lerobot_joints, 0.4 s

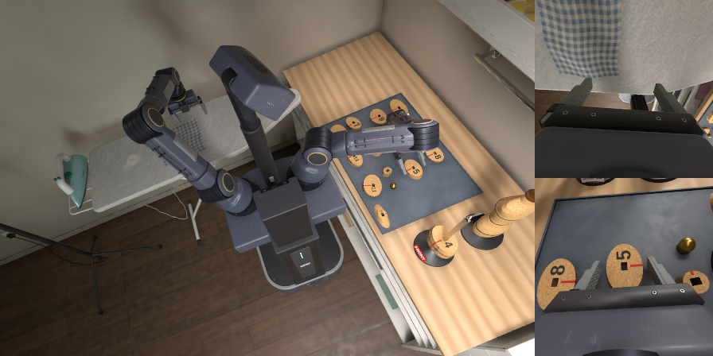R joints -62 -61 -122 101 -103 95 -17, -34 -589 24, -77 -4 -64, -6 100 1, 81. L joints -16 17 -10 96 -18 70 13, 442 221 302, 0 0 -100, 0 -100 0, 110. Torso joints 527. Base. Camera -507 -2 1260, 48 1 -87, -31 -93 -19
{"right_j1.pos": -61.7, "right_j2.pos": -61.4, "right_j3.pos": -122.3, "right_j4.pos": 101.4, "right_j5.pos": -103.2, "right_j6.pos": 94.8, "right_j7.pos": -16.8, "right_grip.pos": 73, "left_j1.pos": -15.6, "left_j2.pos": 17.0, "left_j3.pos": -9.7, "left_j4.pos": 96.2, "left_j5.pos": -18.2, "left_j6.pos": 70.3, "left_j7.pos": 12.9, "left_grip.pos": 100, "t1.pos": 526.6, "forward.pos": 0.0, "left.pos": 0.0, "turn_left.pos": 0.0}

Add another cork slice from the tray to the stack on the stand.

{"right_j1.pos": -61.7, "right_j2.pos": -61.3, "right_j3.pos": -122.3, "right_j4.pos": 101.6, "right_j5.pos": -103.4, "right_j6.pos": 94.7, "right_j7.pos": -16.4, "right_grip.pos": 56, "left_j1.pos": -15.6, "left_j2.pos": 17.0, "left_j3.pos": -9.7, "left_j4.pos": 96.2, "left_j5.pos": -18.2, "left_j6.pos": 70.3, "left_j7.pos": 12.9, "left_grip.pos": 100, "t1.pos": 526.6, "forward.pos": 0.0, "left.pos": 0.0, "turn_left.pos": 0.0}
